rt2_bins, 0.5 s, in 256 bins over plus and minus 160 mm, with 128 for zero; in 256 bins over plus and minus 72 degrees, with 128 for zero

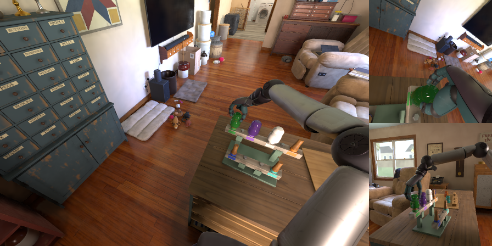R 658 173 233, -1 -3 -100, 53 85 -3, 45, tips 16 15 125, 23 75 126, 6 75 125, -10 40 66, -21 39 60. Base. Camera 18 187 735, 66 30 -69, 41 -91 0

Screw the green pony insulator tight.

0 128 128 128 128 128 140 188 131 162 115 126 111 123 127 113 122 128 128 126 128 128 126 128 128 128
